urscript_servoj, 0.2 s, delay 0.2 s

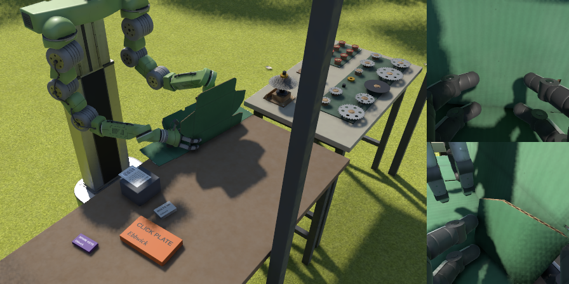R joints -18 -18 33 82 68 -56 40, 522 106 813, 49 79 -36, 87 -49 12, 40, tips 19 -28 146, 18 28 146, -18 27 146, -18 -28 146. L joints 7 -16 65 65 54 -137 -48, 508 239 814, 13 -2 -99, 7 100 -1, 45, tips 19 34 146, 18 -27 146, -18 -26 145, -18 26 146. Torso joints 627. Base. Camera 1528 -986 2002, -49 60 -63, 77 64 1
servoj([-0.3174, -0.3149, 0.5837, 1.4291, 1.1918, -0.9857, 0.6894]) # right
rq_move(175) # right
set_thumb([0.019, -0.028, 0.146]) # right
set_index([0.018, 0.028, 0.146]) # right
set_middle([-0.018, 0.027, 0.146]) # right
set_ring([-0.018, -0.028, 0.146]) # right
servoj([0.1162, -0.2743, 1.1354, 1.1399, 0.9367, -2.3875, -0.8420]) # left
rq_move(164) # left
set_thumb([0.019, 0.034, 0.146]) # left
set_index([0.018, -0.027, 0.146]) # left
set_middle([-0.018, -0.026, 0.145]) # left
set_ring([-0.018, 0.026, 0.146]) # left
set_torso([0.627])
set_base([0.000, 0.000, 0.0000])

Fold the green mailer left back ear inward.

servoj([-0.3237, -0.3119, 0.5696, 1.4113, 1.1715, -0.9822, 0.6755]) # right
rq_move(206) # right
set_thumb([0.019, -0.027, 0.147]) # right
set_index([0.018, 0.025, 0.146]) # right
set_ring([-0.018, -0.040, 0.148]) # right
servoj([0.3445, -0.3118, 1.4378, 0.8529, 1.1921, -2.5970, -0.4643]) # left
rq_move(96) # left
set_thumb([0.019, 0.048, 0.147]) # left
set_index([0.018, -0.049, 0.147]) # left
set_middle([-0.018, -0.048, 0.147]) # left
set_ring([-0.018, 0.048, 0.147]) # left
set_base([0.000, 0.000, 0.0002])
